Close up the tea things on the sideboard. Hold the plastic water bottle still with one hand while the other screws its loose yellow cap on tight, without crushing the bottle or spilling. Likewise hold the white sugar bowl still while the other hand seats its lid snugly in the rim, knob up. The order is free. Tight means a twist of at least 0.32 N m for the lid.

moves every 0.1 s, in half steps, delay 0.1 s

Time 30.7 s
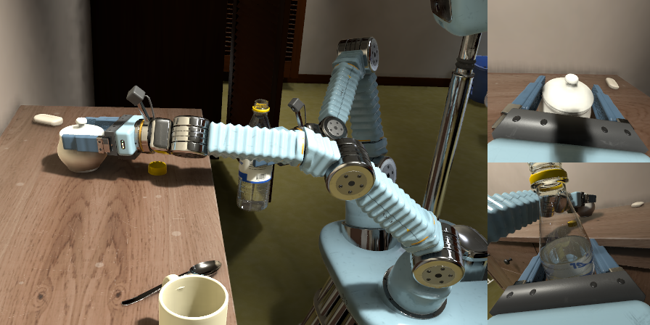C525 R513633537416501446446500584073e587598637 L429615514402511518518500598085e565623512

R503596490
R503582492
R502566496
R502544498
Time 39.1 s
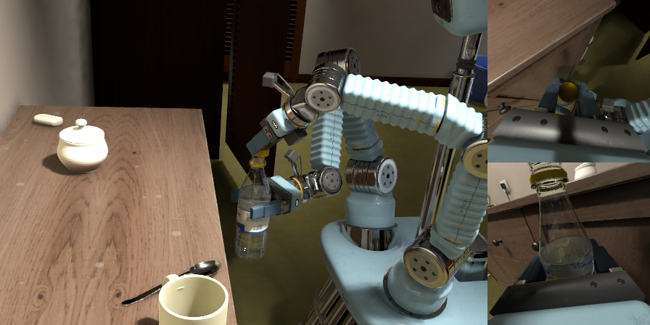C525 R513661534416502446446500584073e572603621 L520628540451576544567500575036e625600499

L502510502
L502510500
L502510502
L502510502
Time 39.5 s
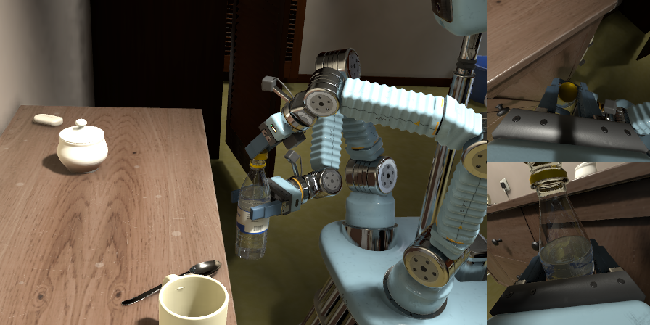C525 R513661534416503446446500584073e572603621 L519630540450575544567501575036e626600499

hold
hold
L502500502
L502496502
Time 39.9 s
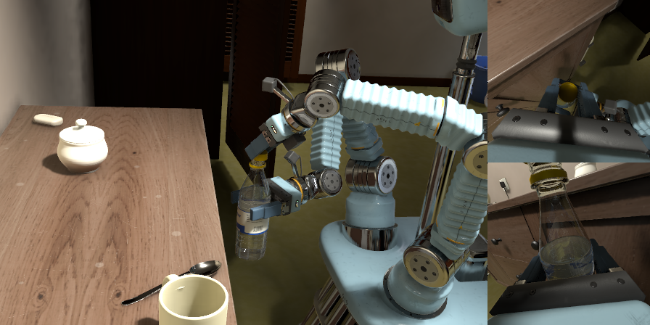C525 R513662534416503446446500584073e572603621 L519630540450575544566501575036e626600498

L500494502
L500494500
L500496500
L500500500
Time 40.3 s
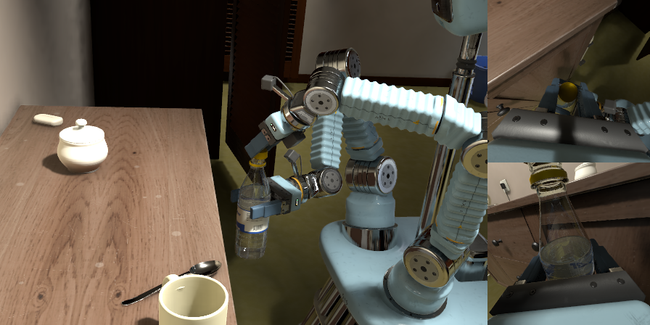C525 R513661534416502446446500584073e572603621 L519629540451575544567500575036e625600499

L500504502
L502504502
L502506502
L502504502
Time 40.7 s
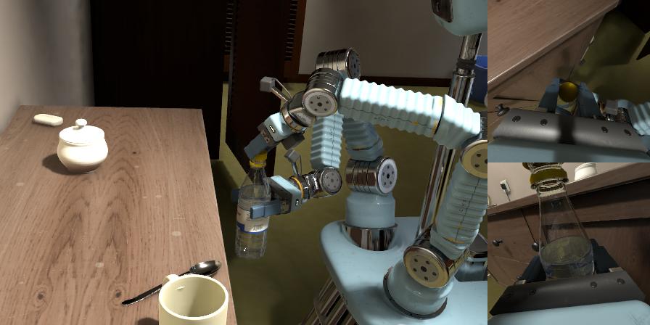C525 R513661534416502446446500584073e572603621 L519630540451575544567500575036e625600499

L502502502
hold
hold
L502498502500500500516
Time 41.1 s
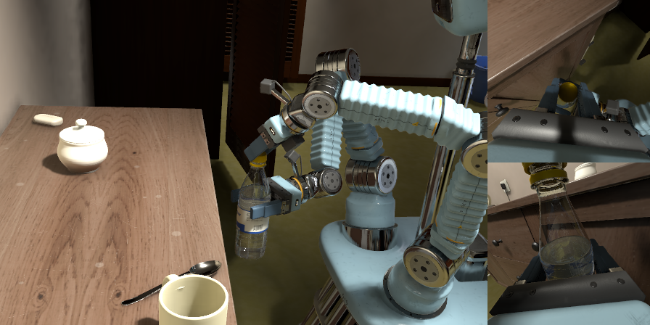C525 R513661534416502446446500584073e572603621 L519631540451576543566500575036e625600499

hold
hold
L502496500
L502496500498500498500
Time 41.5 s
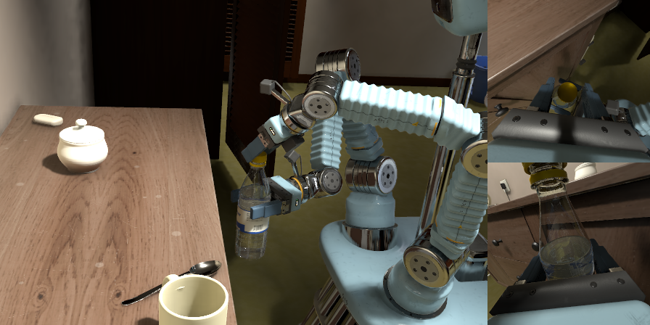C525 R513661534416502446446500584073e572603621 L519632540451576543566500575052e625600499

L502496500493500491500
L502498500482500480500
L504500500473500471500
L506500499466500464500
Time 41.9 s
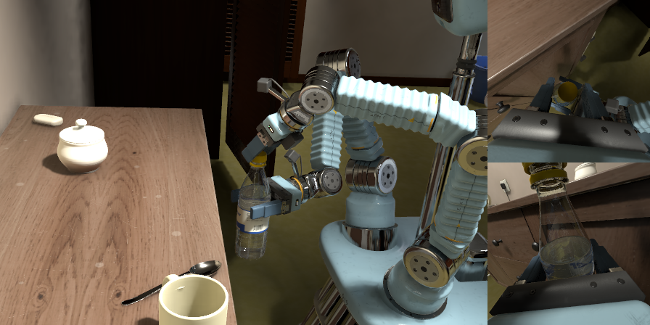C525 R513661534416502446446500584073e572603621 L519632540458583537567500575052e619599504

L506502497462500459500
L506504497463500457500
L506506497463498457500e414508583
L508504497468500464500
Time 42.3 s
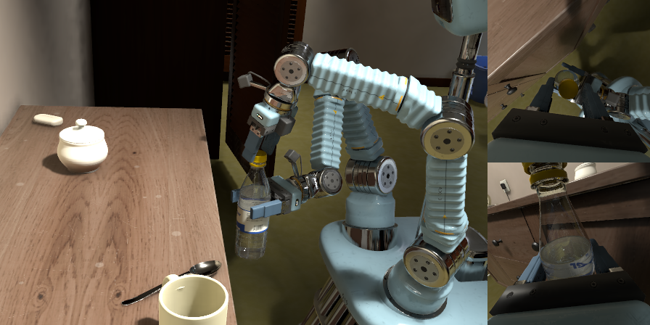C525 R513661534416502446446500584073e572603621 L520633539483597515566500575052e603599518

L508502501475500473500
L504500498486500484460
L502500500493500493460
L502498498498500498460
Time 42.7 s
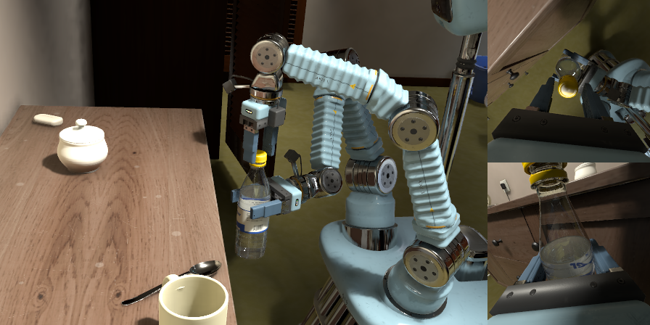C525 R513661534416502446446500584073e572603621 L521633538499600500566500575043e596601525

L502498500500500500463
hold
hold
hold
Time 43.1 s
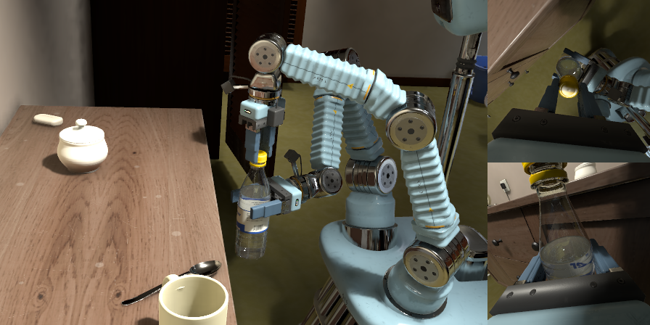C525 R513661534416502446446500584073e572603621 L521633538500600500566500575036e596601525

hold
hold
hold
hold
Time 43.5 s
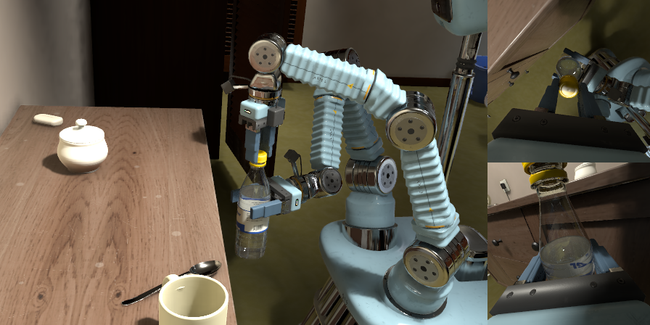C525 R513661534416502446446500584073e572603621 L521633538500600500566500575036e596601525

L502498498
hold
hold
hold
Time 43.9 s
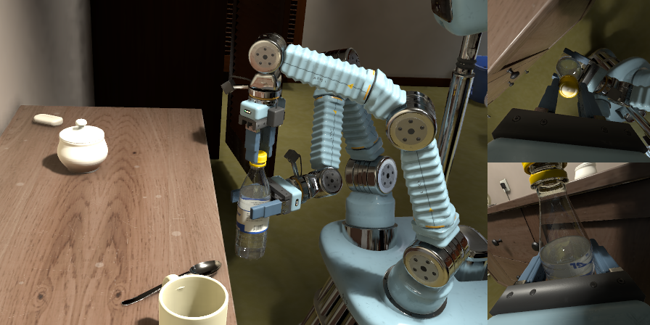C525 R513661534416502446446500584073e572603621 L521633538500600500566500575036e596601525

L502500500
L502502500498504500500
L502502500498526500500
L502502500498554500500
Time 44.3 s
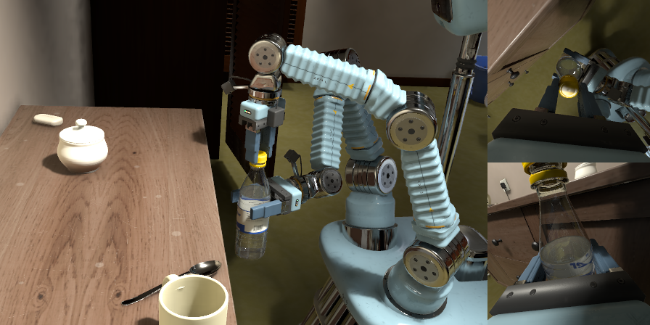C525 R513661534416502446446500584073e572603621 L521634538500600500568500573036e596601525

L502502500498584500500
L502500500498604500500
L502500500498616500500
L502500498500616500500
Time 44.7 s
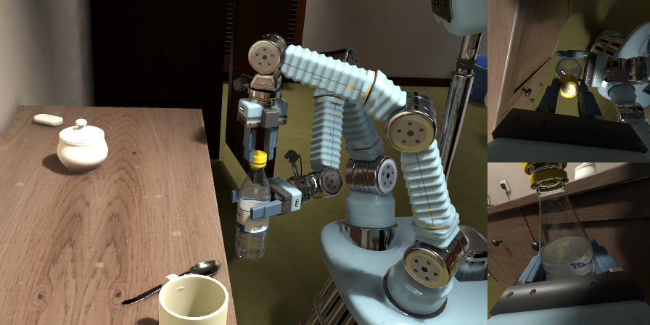C525 R513661534416502446446500584073e572603621 L521634538500600500595500532036e595601524

L502500500500618500500
L502500500498616500500
L504500500498618500500
L504500500498618500500
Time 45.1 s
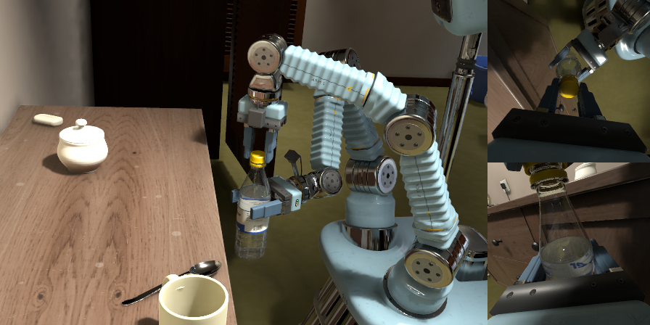C525 R513661534416502446446500584073e572603621 L521634538500600500589500455036e595601521

L502500500498618500500
L502500500498616500500
L502500500500616500500
L502500500500618500500
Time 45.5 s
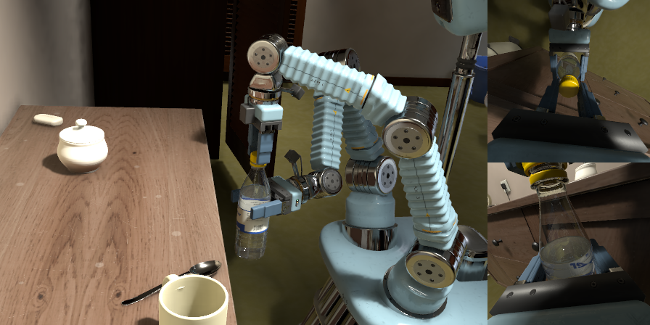C525 R513661534416502446446500584073e572603621 L521634538500600500530500405036e594602519

L502500500498618500500
L502498500498618500500
L502498500498618500500
L502498500500620500500
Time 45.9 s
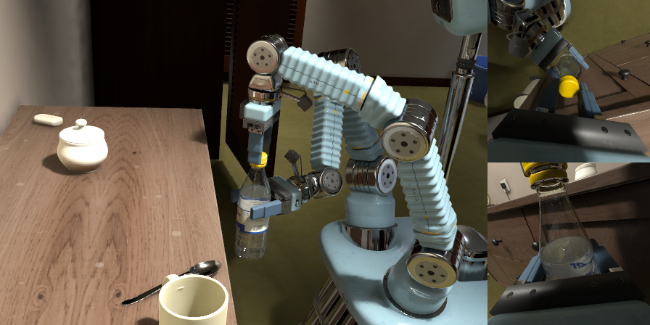C525 R513661534416502446446499584073e572603621 L521634538500600500444500417036e593603516

L504498500500618500500
L504498498500618500500
L502498500498616500500
L502498500498614500500
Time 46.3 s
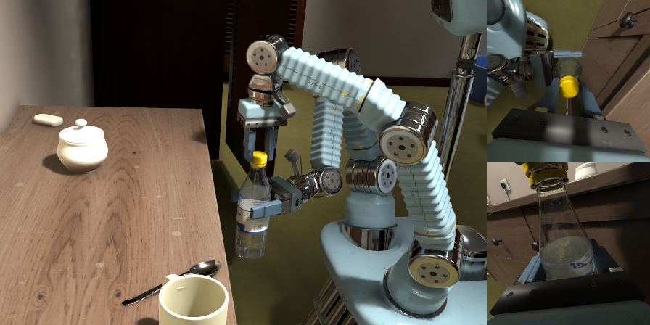C525 R513661534416502446446499584073e572603621 L521634538500600500401500484036e592603514

L502498500498616500500
L502498498500610500500
L502496500500592500500
L502496500500566500500
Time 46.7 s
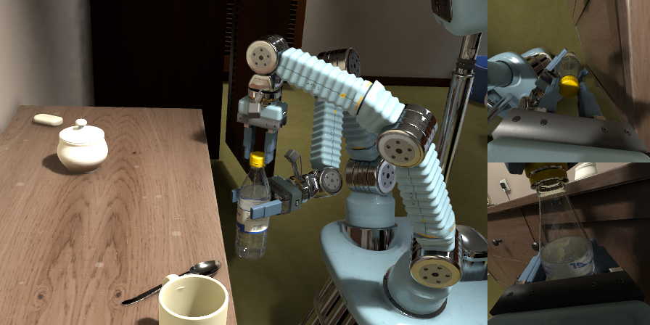C525 R513661534416502446446499584073e572603621 L521634538500600500413500549036e591604513

L502496500498538500500
hold
R502496500498496500504
hold
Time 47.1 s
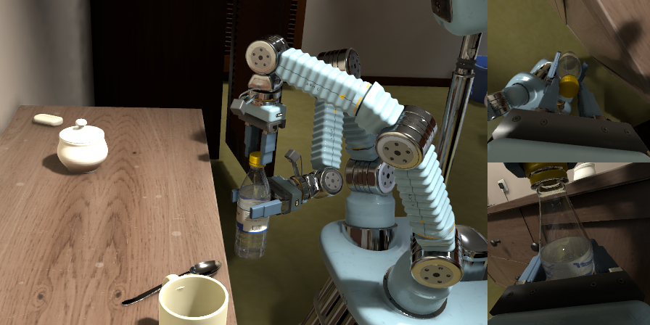C525 R513661534415502448448500585072e572603621 L521634538500600500432500573036e591604512

hold
hold
hold
L504496500500502500520
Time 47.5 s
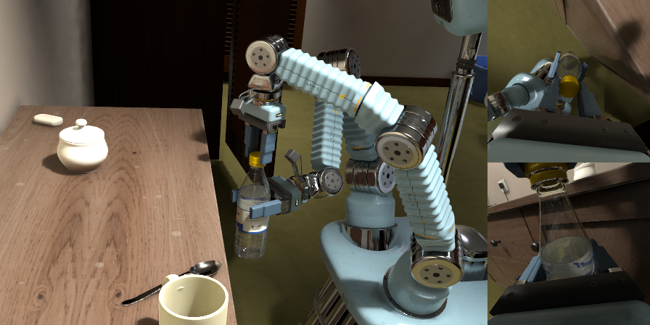C525 R513661534415502447447500585072e572603621 L521634538500600500432500573036e591604512

hold
hold
hold
hold
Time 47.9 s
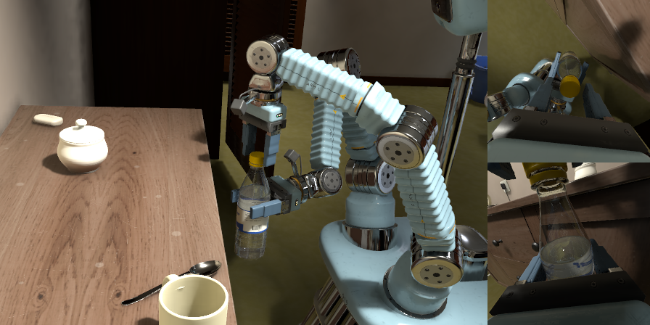C525 R513661534416502446446500584072e572603621 L521634538500600500432500574056e591604512

hold
hold
L502490500
L504480498500500500538
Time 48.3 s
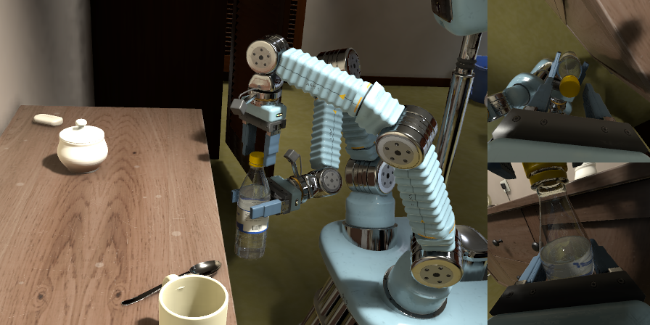C525 R513661534416502446446500584072e572603621 L521634538500600500433500574056e591604512

L507468489
L515462474
L528468445
R502490500 L539478420
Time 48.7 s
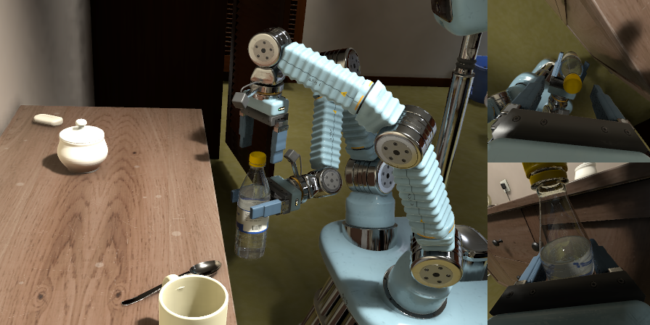C525 R513661534416502446446500584072e572603621 L522628535500600500433500574094e592604511

R502478502 L548486401
R502460504 L552490395
R501434508 L555492392
R501412510 L553492391
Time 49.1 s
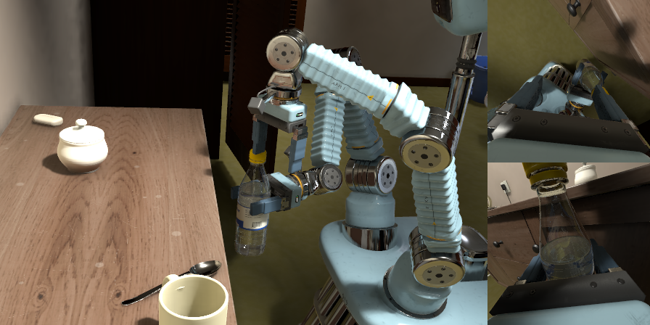C525 R513658534416502446446500584072e574602624 L530626518500600501433499574094e602602504

R498394514 L550492397
R498384514 L547492407
R500374516 L536492428
R500374516498500502500 L523494454
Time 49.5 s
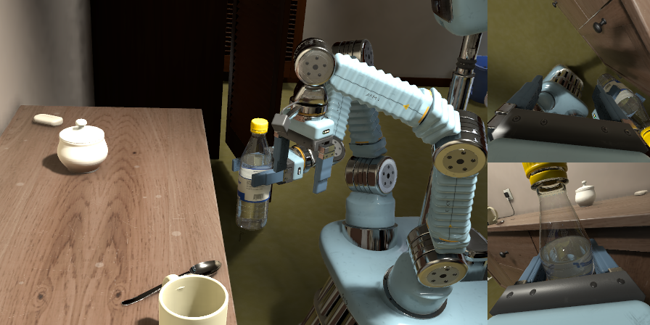C525 R513639536416502446446500584072e584599634 L540626497500600501433499574094e613601500

R494376515 L510496479
R489378511
R481382508
R472390503
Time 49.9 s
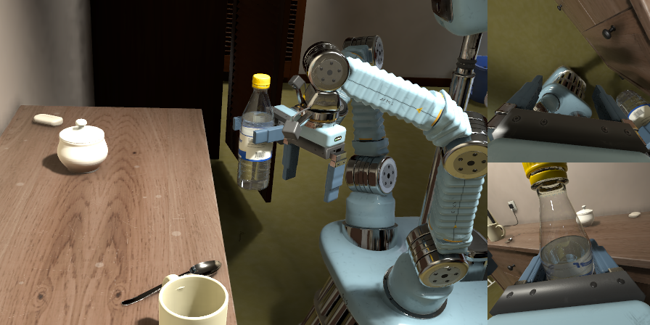C525 R511615539416502446446500584072e592598642 L543625490500600501433499574094e615601499

R456400497
R445418490
R431444484
R422460481
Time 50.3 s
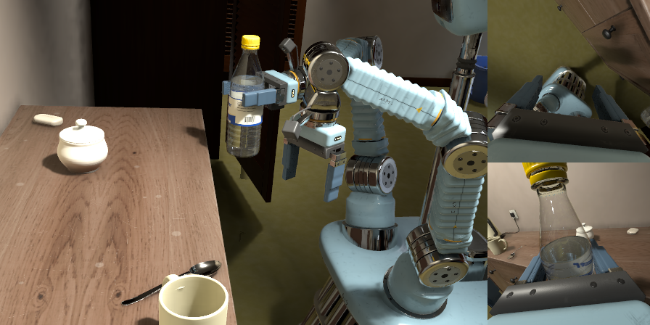C525 R501595537416502446446501584072e588598638 L543625490500600500433500574094e615601499

R416482478
R416496476
R422510479
R438516483
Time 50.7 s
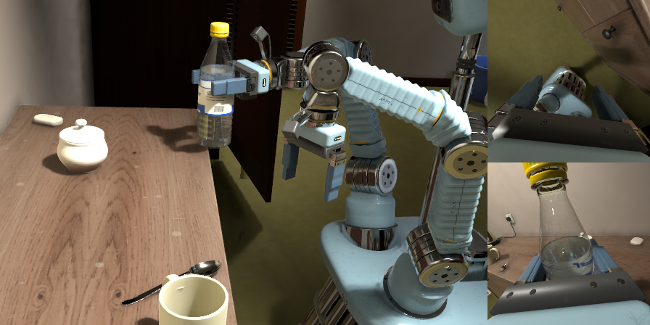C525 R484592532416501446446500584072e578601629 L543625490500600500433500574094e615601499

R459520489
R474522495
R488520499
R498516502
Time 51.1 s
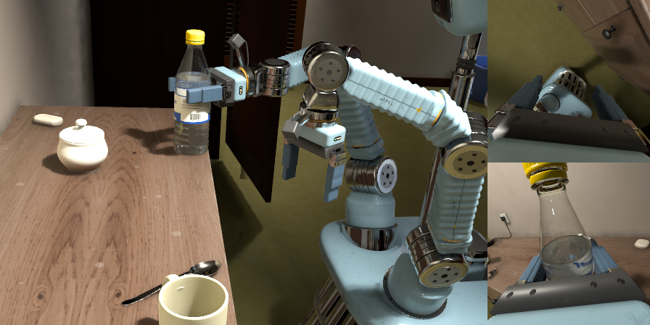C525 R476596530416501446446500584072e573602626 L543625490500600500433500574094e615601499

R502510502
R502502502
R502498502
hold
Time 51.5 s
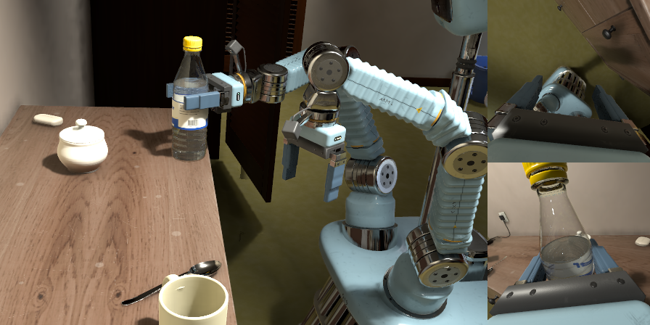C525 R476599530416501446446500584072e573602626 L543625490500600500433500574094e615601499

hold
hold
hold
L502496504
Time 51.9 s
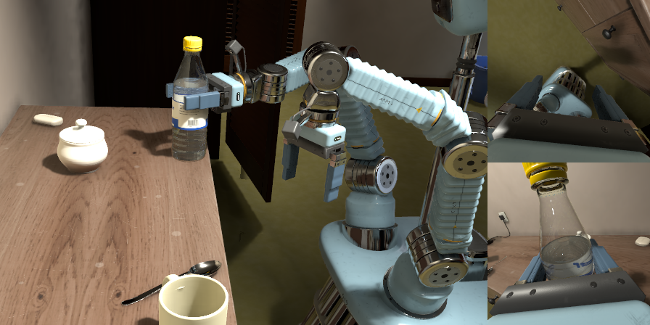C525 R476599530416501446446500584072e573602626 L543625490500600500433500574094e615601499

hold
hold
hold
R502500502500500500522
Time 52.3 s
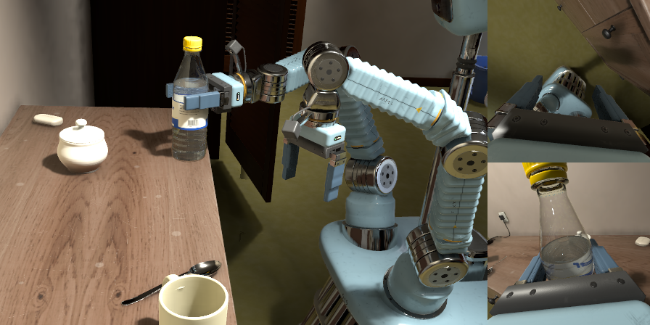C525 R476599530416501446446500584072e573602626 L543625491500600500433500574094e615601499

hold
hold
hold
hold
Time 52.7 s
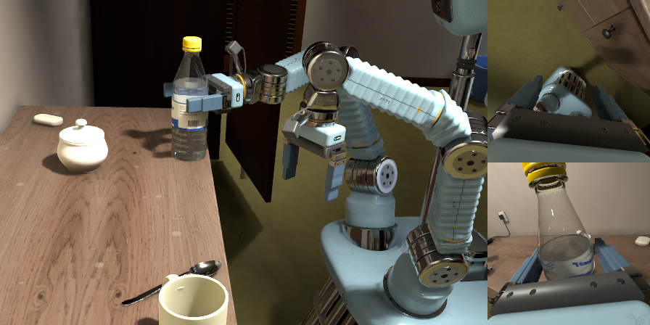C525 R476599530416502446446500584094e573602626 L543625491500600500433500574094e615601499

hold
R511494507
R522492515
R541488527
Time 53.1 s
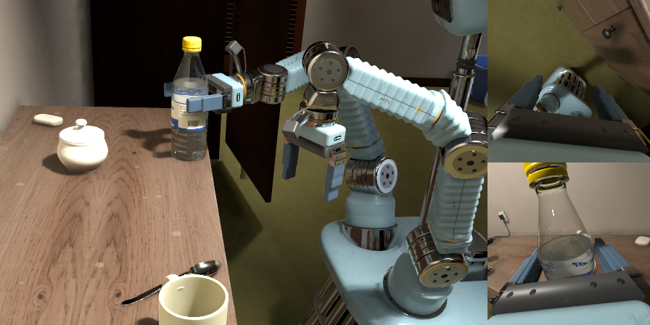C525 R476599530416502446446500584094e573602626 L543625491500600500433500574094e615601499

R556484537
R569480544
R575480549
R575482549
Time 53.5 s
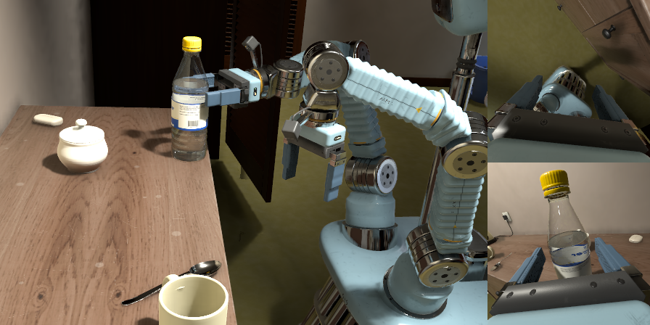C525 R486597537416501446446500584094e581599634 L543625491500600500433500574094e615601499

R567484544
R549488532
R532490522
hold
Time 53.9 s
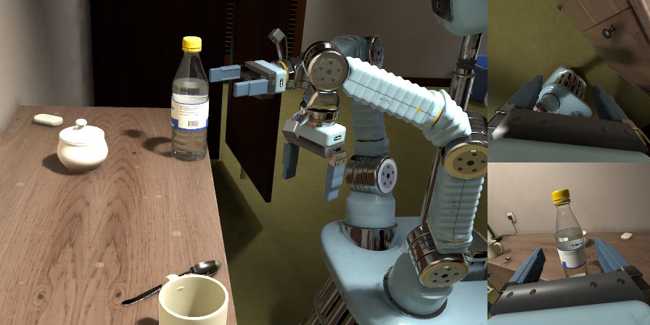C525 R499594545416501446446500584094e592598644 L543625491500600500433500574094e615601499

R507496505
hold
hold
hold
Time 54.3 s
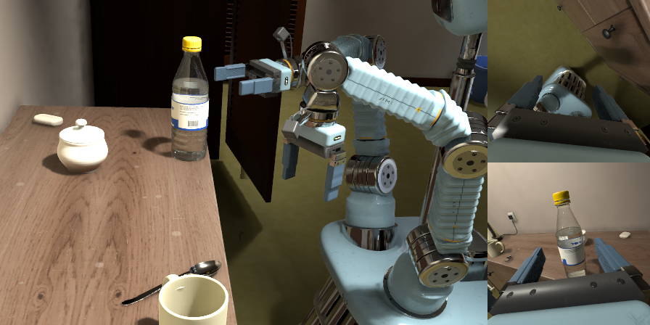C525 R501594546416501446446500584094e593598645 L543625491500600500433500574094e615601499

hold
hold
hold
hold
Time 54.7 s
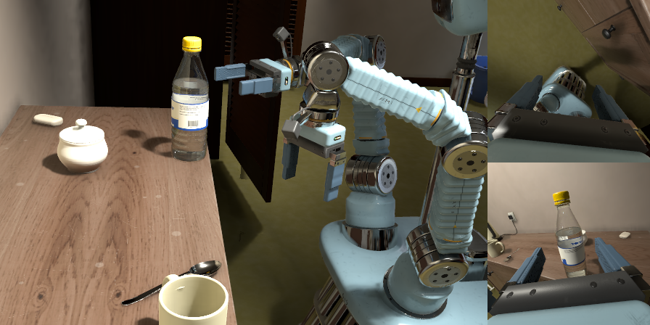C525 R501594546416501446446500584094e593598645 L543625491500600500433500574094e615601499

hold
hold
hold
hold
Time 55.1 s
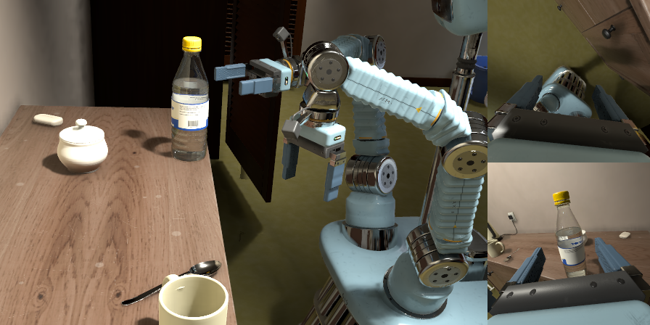C525 R501594546416501446446500584094e593598645 L543625491500600500433500574094e615601499

done
